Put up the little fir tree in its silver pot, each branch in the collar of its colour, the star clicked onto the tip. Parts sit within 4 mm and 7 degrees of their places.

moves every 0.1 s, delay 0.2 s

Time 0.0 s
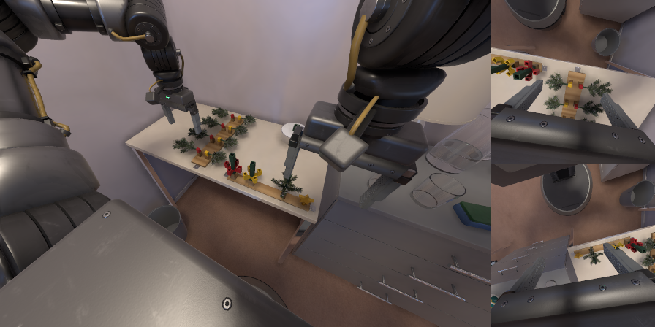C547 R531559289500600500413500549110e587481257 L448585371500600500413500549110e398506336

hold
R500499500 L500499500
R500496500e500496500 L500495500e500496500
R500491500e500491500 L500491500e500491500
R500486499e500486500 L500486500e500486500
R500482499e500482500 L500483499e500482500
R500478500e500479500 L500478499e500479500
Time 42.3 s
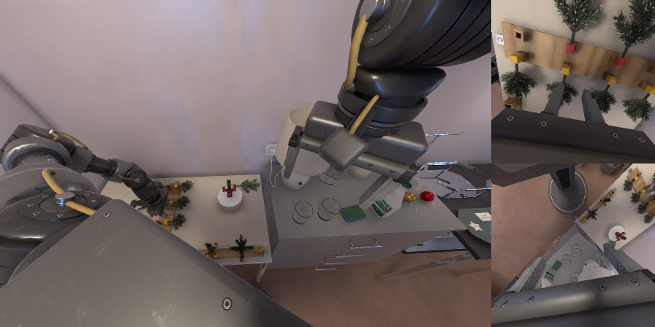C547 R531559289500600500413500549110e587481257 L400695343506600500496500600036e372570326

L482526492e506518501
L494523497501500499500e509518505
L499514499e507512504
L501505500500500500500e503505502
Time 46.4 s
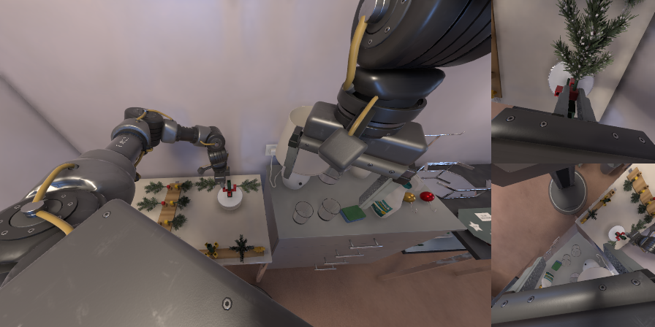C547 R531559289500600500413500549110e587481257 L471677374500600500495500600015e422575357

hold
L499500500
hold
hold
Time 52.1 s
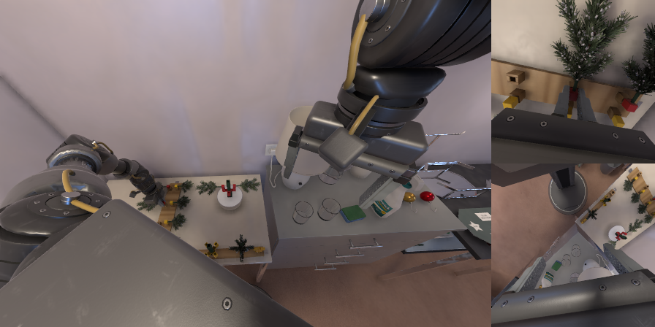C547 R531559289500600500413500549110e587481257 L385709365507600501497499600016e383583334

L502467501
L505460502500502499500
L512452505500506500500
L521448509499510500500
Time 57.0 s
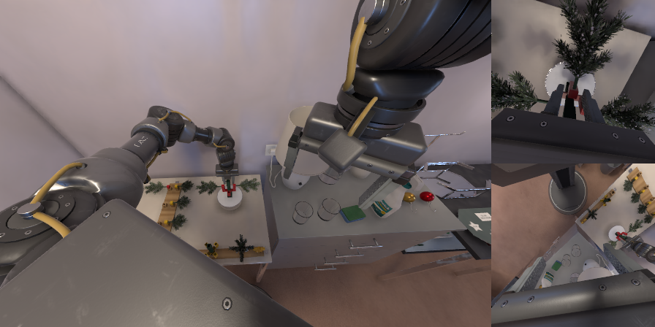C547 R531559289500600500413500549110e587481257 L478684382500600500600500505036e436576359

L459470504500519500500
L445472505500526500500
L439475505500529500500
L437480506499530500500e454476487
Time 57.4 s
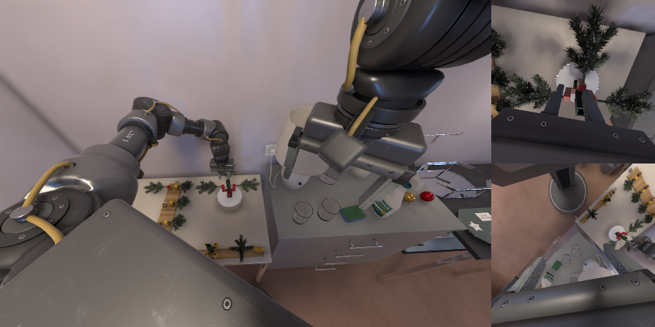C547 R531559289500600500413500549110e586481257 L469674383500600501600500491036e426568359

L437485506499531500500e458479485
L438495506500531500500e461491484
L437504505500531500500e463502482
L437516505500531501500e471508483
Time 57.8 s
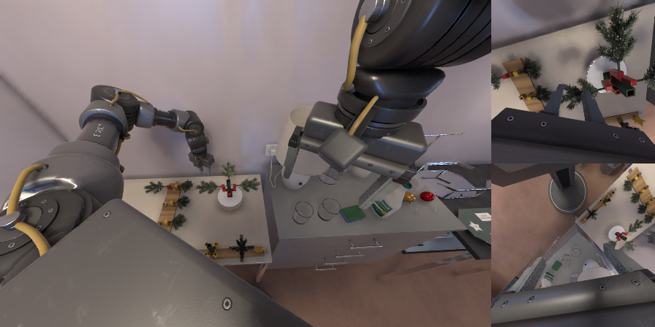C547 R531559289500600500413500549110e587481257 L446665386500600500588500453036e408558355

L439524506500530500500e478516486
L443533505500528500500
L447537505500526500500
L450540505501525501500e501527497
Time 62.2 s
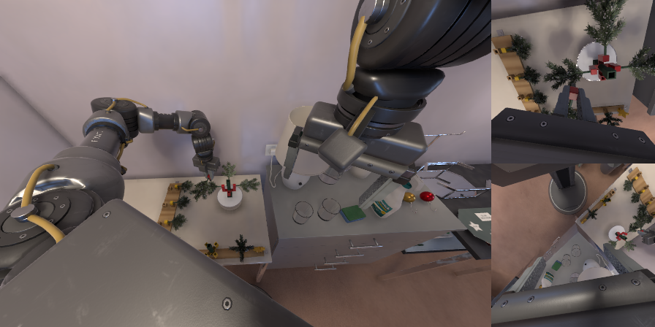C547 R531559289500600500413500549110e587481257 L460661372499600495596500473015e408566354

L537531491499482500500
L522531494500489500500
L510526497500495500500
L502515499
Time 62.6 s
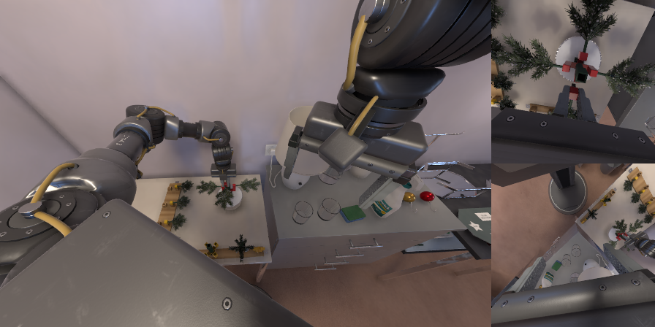C547 R531559289500600500413500549110e586481257 L477672368500600493600500502015e424573358

L500506500
hold
hold
hold
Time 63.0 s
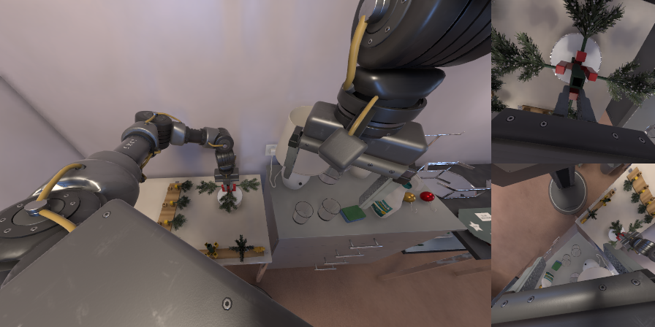C547 R531559289500600500413500549110e587481257 L478677367500600493600500504015e428578357

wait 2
L499504501498500500500
L499508501497500499500
L500512501
L501514500499500500500
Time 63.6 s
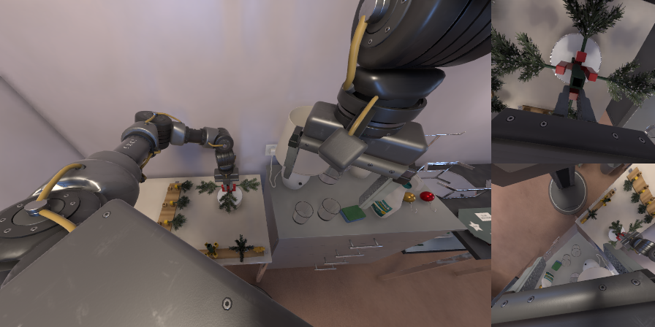C547 R531559289500600500413500549110e587481257 L478678368500600492600500504015e428578357

L500513499
L500510499
L500505500
hold
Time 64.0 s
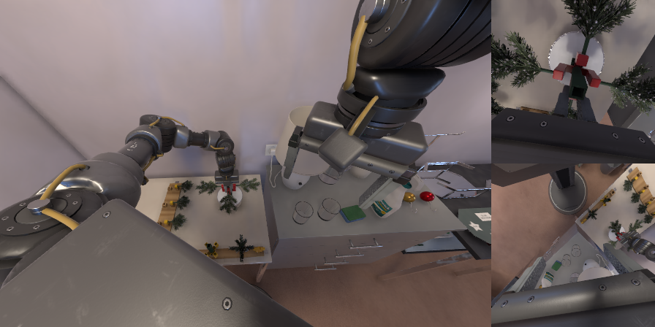C547 R531559289500600500413500549110e587481257 L478683368500599490600500504015e430581357

hold
hold
hold
L500500500500500500520
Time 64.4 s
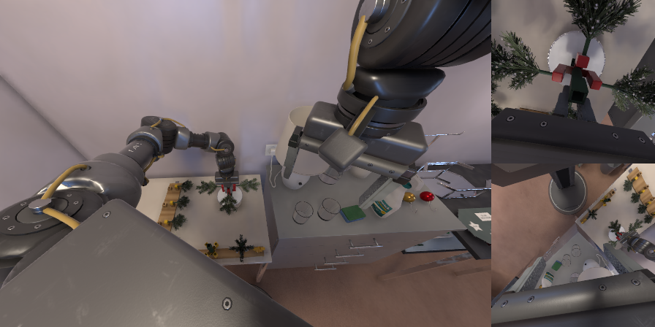C547 R531559289500600500413500549110e587481257 L478684368500600490600500504015e430582357

L500499500
hold
L500498500
hold
L500496500
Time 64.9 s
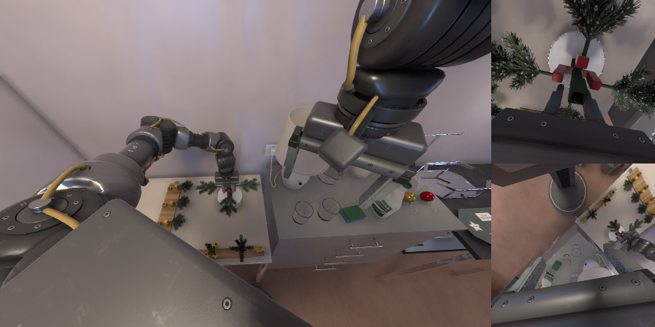C547 R531559289500600500413500549110e587481257 L478684368500599490600500504035e430582356

L500487499
L499476496
L495468481501500500500
L491466463502500500500
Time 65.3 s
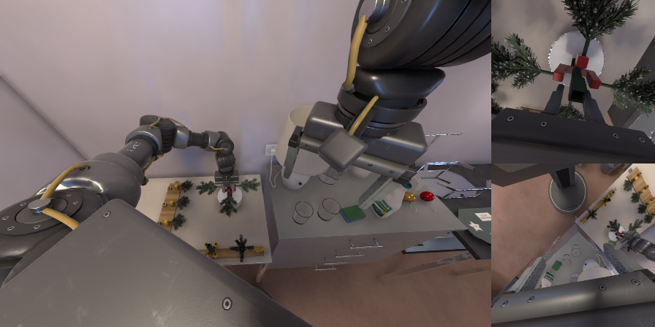C547 R531559289500600500413500549110e587481257 L478682368500599490600500504035e429581357

L487467450502500500500e473484497
L486470445502500500500e479482498
L485478440502500501500e486484500
L485487438502501501500e496490501
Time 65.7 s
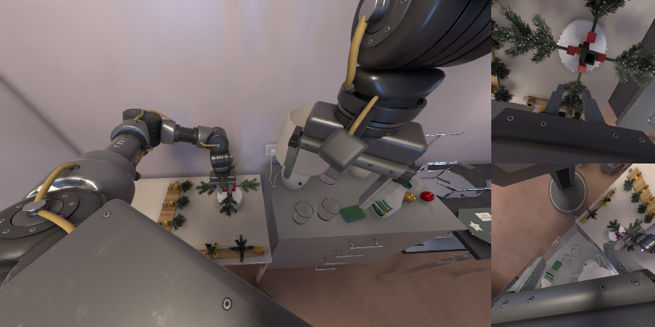C547 R531559289500600500413500549110e587481257 L475669356501600493600500505035e420575356

L485501438502501501500e505500502
L485513438e510515500
L485524441501500500500e514529497
L485531445502500500500
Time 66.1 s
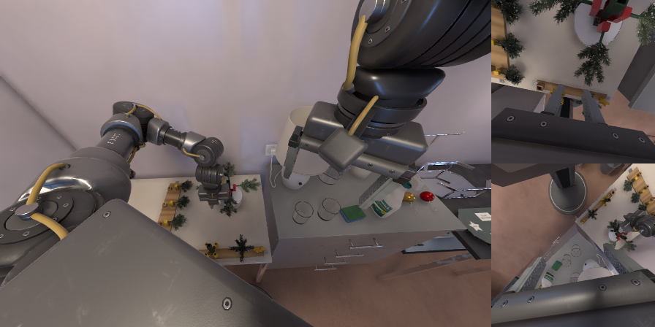C547 R531559289500600500413500549110e587481257 L469663333500600497600500504035e417571357

L487534450
L490534457501500500500
L493534470501501500500
L496532485
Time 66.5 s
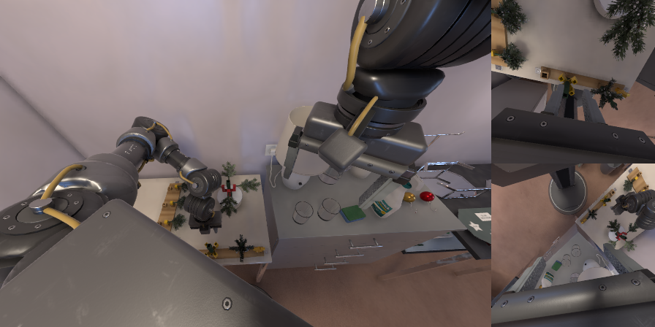C547 R531559289500600500413500549110e587481257 L463674311500600499600500504035e424585354

L498529495
L499525499
L500515500
L500506500
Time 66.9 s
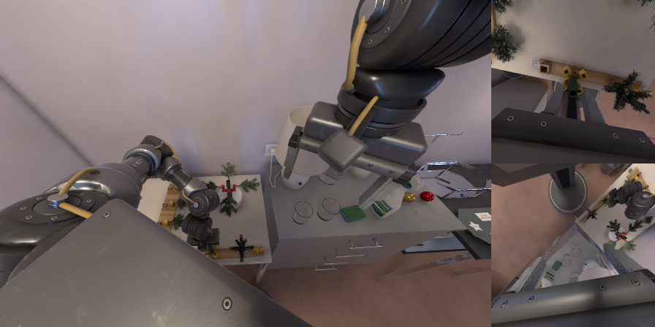C547 R531559289500600500413500549110e587481257 L461687303500600500600500503035e422597348

hold
hold
hold
hold
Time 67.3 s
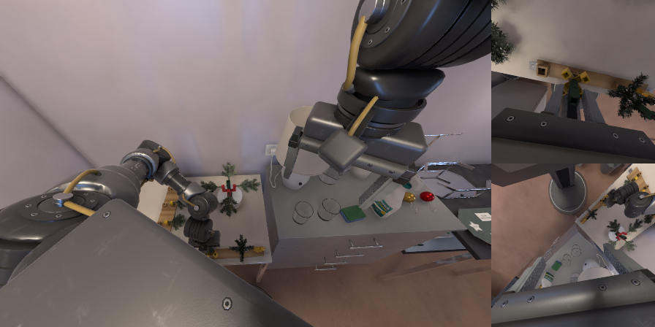C547 R531559289500600500413500549110e587481257 L461691303500600500600500503035e420599347

L501499500500500500485
L501499500500500500473
hold
L501500499
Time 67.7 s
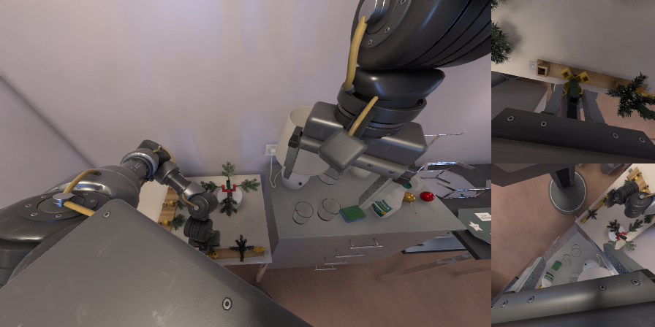C547 R531559289500600500413500549110e587481257 L461691303500600500600500503035e420599347

hold
hold
hold
L500498500
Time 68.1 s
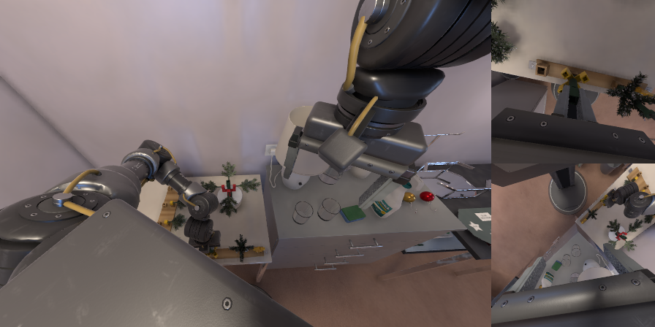C547 R531559289500600500413500549110e587481257 L461691303500600500600500503016e421599347

L500490500
L500479500500499500500
L500471503500498500500
L502466507500496500500
L504459516500490500500e517462520
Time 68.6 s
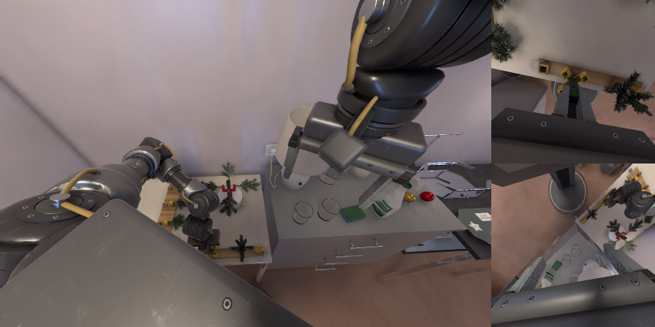C547 R531559289500600500413500549110e587481257 L461686303500600500600500504016e422598348

L506453524500485501500e515449525
L507450532500481501500e510435523
L508449534500479501500e501432518
L508448536500477500500e492433509
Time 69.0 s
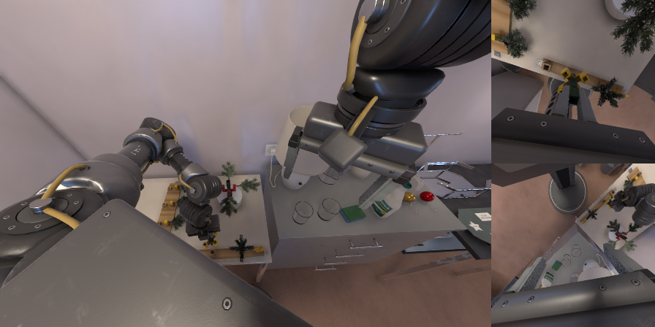C547 R531559289500600500413500549110e587481257 L462671308501600500599499516016e427584355

L507449536500477500500e483441502
Re500501500 L508450538500476500500e479446498
L509453541500474500500e479452494
L510458546500471500500e481460492
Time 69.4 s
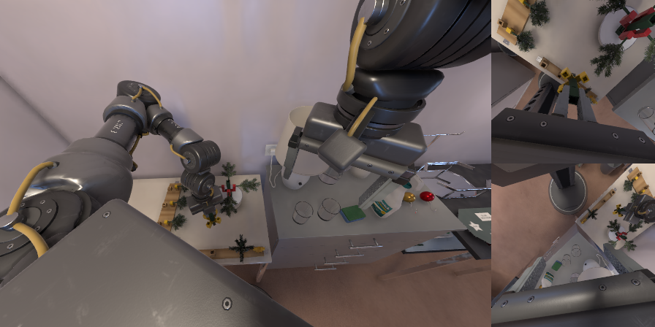C547 R531559289500600500413500549110e587481257 L466649324500600500588500548016e425558360

L512464550500469500500e484470493
L513475554500466500500e493481495
L513486557500464500500e499491499
L512499559501464500500e507499502
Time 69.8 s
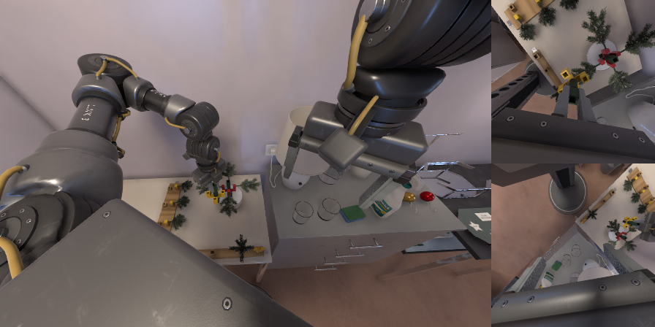C547 R531559289500600500413500549110e587481257 L470633342500600500562500578016e417542357

L512509557501465500500
L511520551501468500500
L510525543501472500500
L506527528501482500500
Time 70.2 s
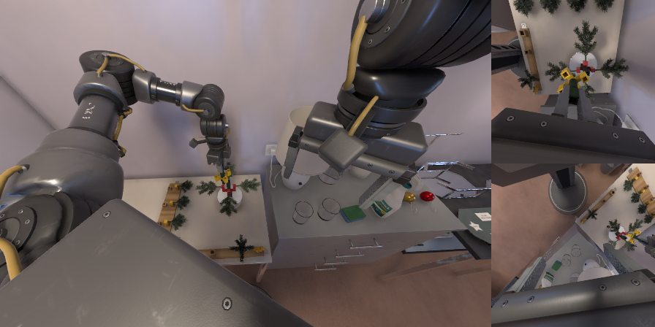C547 R531559289500600500413500549110e587481257 L475633365500600499518501598016e419540358

L503524514501491500500
L501515504
hold
hold
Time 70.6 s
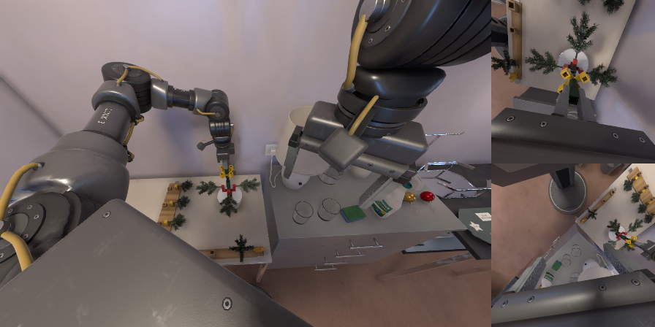C548 R531559289500600500413500549110e587481257 L478642375500600500495500600016e424547359

hold
hold
hold
hold
hold
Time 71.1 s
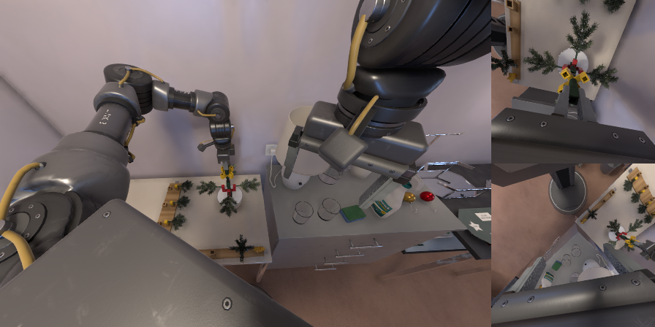C547 R531559289500600500413500549110e587481257 L478643375500600500495500600016e425548360

L499504499
L499509499
L500513499
L501514500499501500500
L500514500
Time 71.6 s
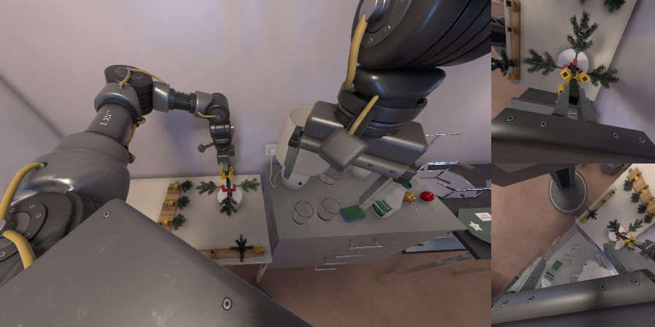C547 R531559289500600500413500549110e587481257 L478645375500600500495500600016e425549360

L500512500500500500500
L500510499
L500507499e502501501
L500504499
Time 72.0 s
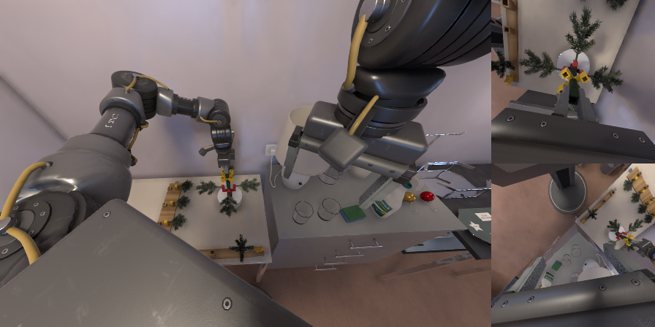C547 R531559289500600500413500549110e587481257 L478650375500600499496501600016e426552360

L500501500
hold
hold
L500500500500500500519
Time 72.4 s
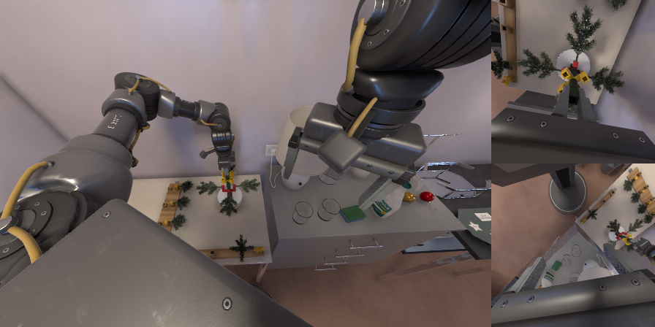C547 R531559289500600500413500549110e587481257 L478653375500600500496500600016e427553360

hold
L500499500
hold
L500498500
L500496500
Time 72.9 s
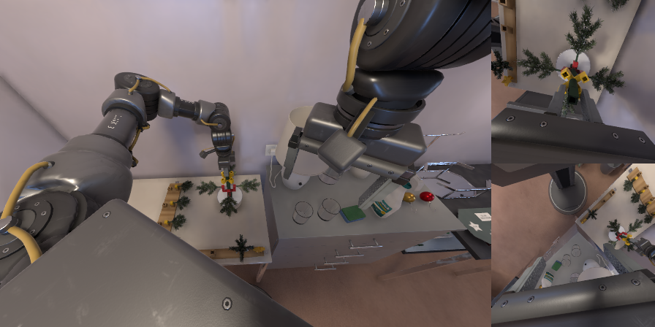C547 R531559289500600500413500549110e587481257 L478653375500600500496500600035e427553360

L500487500
L498479499
L483481497
L465492495500500501500
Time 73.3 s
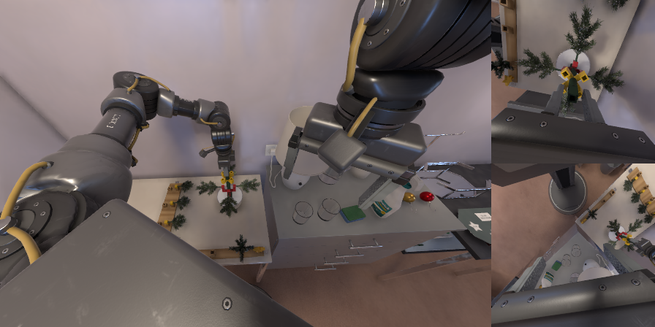C547 R531559289500600500413500549110e587481257 L478651375500600500496500600035e426552360

L449507493
L443518492500500502500
L441526492e457511483
L442528493500501502500e461511482
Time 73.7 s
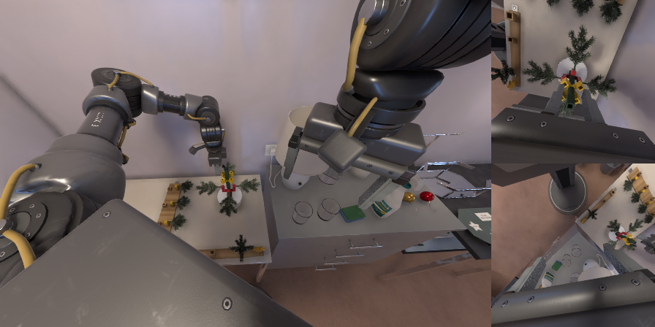C547 R531559289500600500413500549110e586481257 L466647374499600500496500600035e415550358

L444531493e463512481
L446533493500500502500
L448536493e471520481
L449537493500500501500e474522481
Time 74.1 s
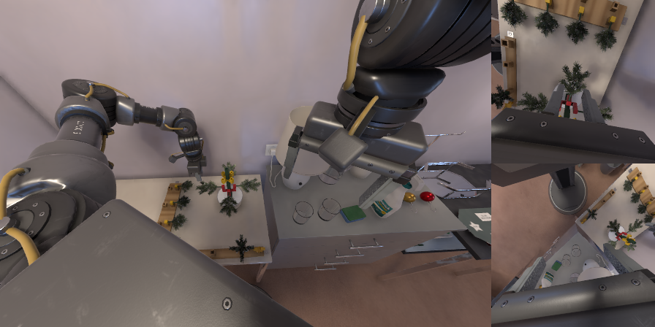C547 R531559289500600500413500549110e587481257 L443657371497600500497500600035e399554350

L450540493500500501500
L451541494
L454542495500500501500
L456542494e491521489
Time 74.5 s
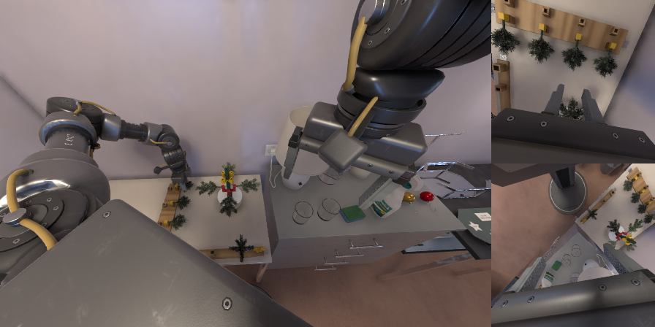C547 R531559289500600500413500549110e587481257 L423673368495600499496500600035e388562343

L460542494501500501500
L464542495501500501500
L473542497
L482540498
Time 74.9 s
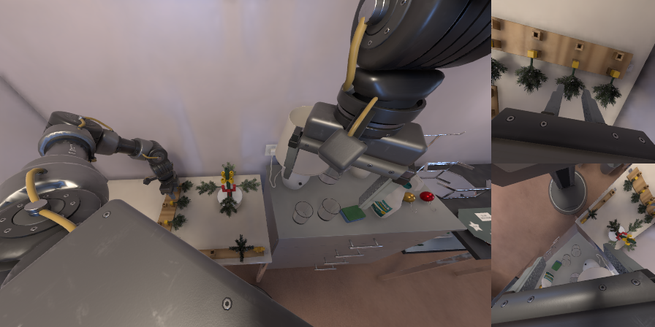C547 R531559289500600500413500549110e587481257 L405689366494600499496501600035e385570339

L492533499
L498525499
L500513500
L500505499500500501500
